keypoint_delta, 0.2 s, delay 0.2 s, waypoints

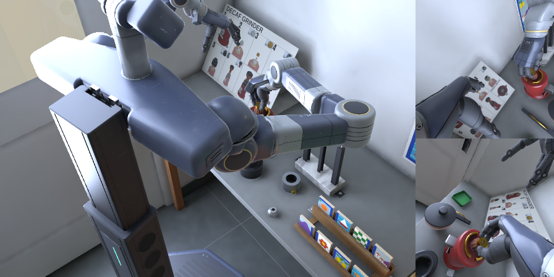R 89 1023 1127, 1 100 -1, -46 1 89, 17, tips 16 31 124, 24 63 125, 5 63 125, -10 41 57, -21 41 52. L -28 887 1280, 0 100 0, -97 0 -26, 96, tips 15 12 123, 21 -106 124, 4 -106 125, -13 -107 122, -28 -104 102. Base. Camera 1981, -6 72 69, 100 8 0

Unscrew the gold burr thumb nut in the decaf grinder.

R500500502502501523495500475t500514496i499495498m501495498r500501499l500500500 L499500500 B500501500
